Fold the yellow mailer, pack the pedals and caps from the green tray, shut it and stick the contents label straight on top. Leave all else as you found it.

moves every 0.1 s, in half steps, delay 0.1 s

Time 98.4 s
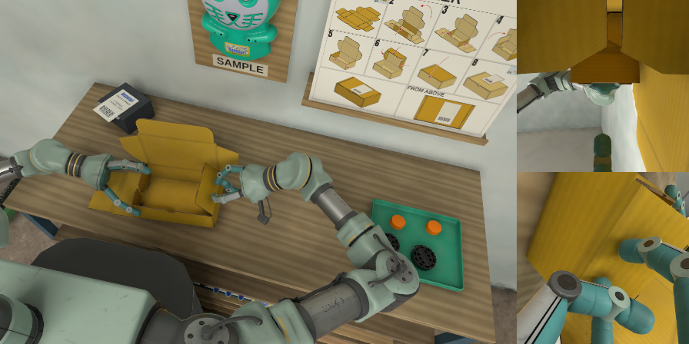C558 R482701360420559510442419508035t500528603i520512647m478512646e565664293 L432701365595528488497548587142t500595640i566459648m444468647e319677331

Ri500499499 Lt500471510i479515504m522513499
Rm502500501 Lt500476508i478519505
Rm502500501 Li482520505m510506499
Ri499501501m502499501 Lt500479506i484522505m503502500
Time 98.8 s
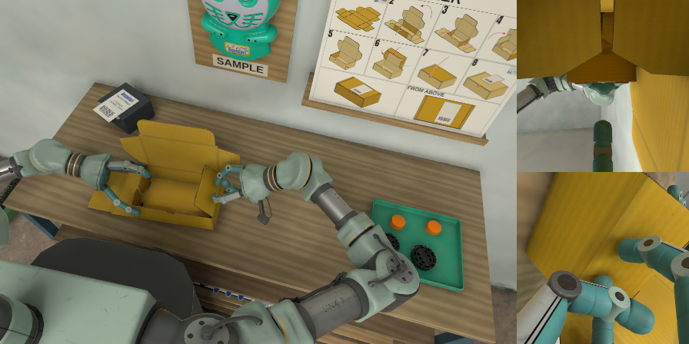C558 R483701360420558510442419507033t500529602i520511646m480511646e565664292 L432701365595528489496548587121t500587644i563455648m464479647e319677331

R491500496499500491500i500501501m501500501 L501498497
R477500498497498476500m498500502 L501500497t500481506i485522505m498499501
R464504499494498461500m495500502 L501502497t500485505i490519504m493496501
R456510502495498454500m493501502 L501504497t500488505i493515504m489494501
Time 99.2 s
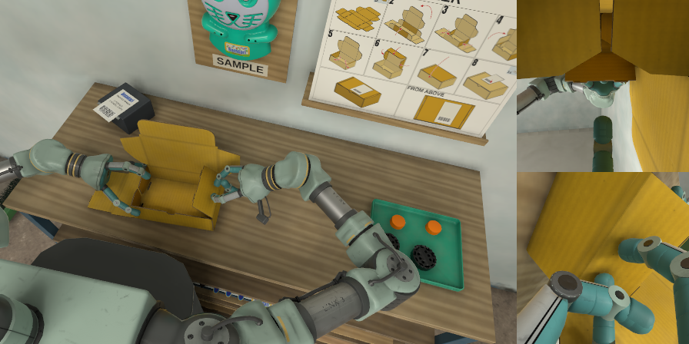C558 R482701360422562510438422508032t500528603i520511647m483511646e565663294 L432701365595528489496548588119t500587644i564455647m466481647e319677330

R457520503493500452500m491504503 Lt500490504i495512503m488493500
R464528504493500452500m491504502 L503504498t500490504i497510503m489494500
R477534501493500452500m492502501 Li496511503m495497500
R487534499493500452500i500498500m497500500 Lt500486505i486518505m504502500
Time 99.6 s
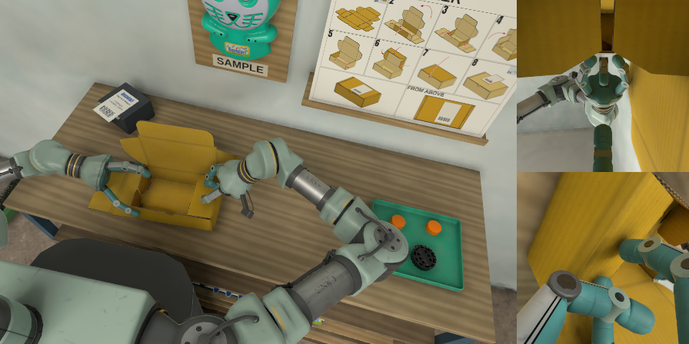C558 R476704360442581507419442510036t500529602i519512647m477513648e559657306 L432702365595528489496548588130t500588644i565455647m454474648e319677330

R499532498493500452500i501496499m503497498 Lt500482506i477525506m514508499
R506526498493500452500i502493499m508496497 Li476526506m514508499
R513522499495500451500i502492499m507498498 Lt501482506i480524506
R517518497495500451500i502492500m508498499 Li482524506m503502500
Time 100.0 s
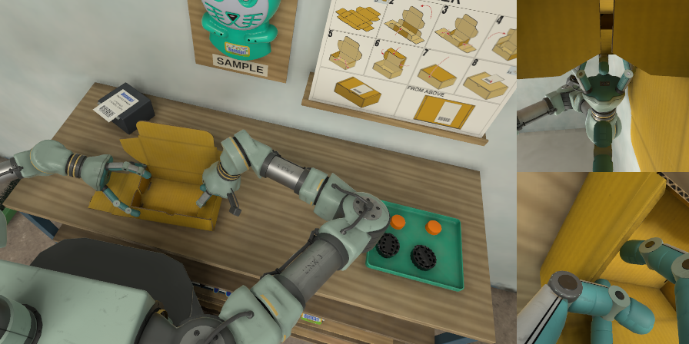C558 R475710360471596503405470512035t500529601i520512646m478512646e550649320 L432702365595528488497548588121t500587644i564455647m464479647e319677331

R517518497496500455500t500498502m504500500 Lt501486505i486521505m496498501
R512518497494500464500t500496505m500500501 Lt500487505i491517505m491495501
R510518496496500474500t500495509i500494500 Lt500489504i495514503m488493500
R508520495t500494511i499494500 Lt500490504i498511503m489493500
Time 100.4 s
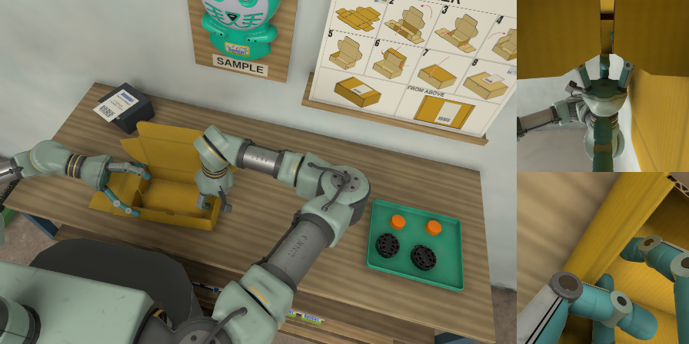C558 R477712360496600501401496512033t500529599i521512647m482511646e541643328 L432702365595527489497548588125t500588644i564455647m461477648e320678331

R508522495i498493499m498500500 Lt500489504i495514503m494497500
Lt500485505i486520505m505503500
Lt500481506i478526506m514508499
Rt500501500i499499499
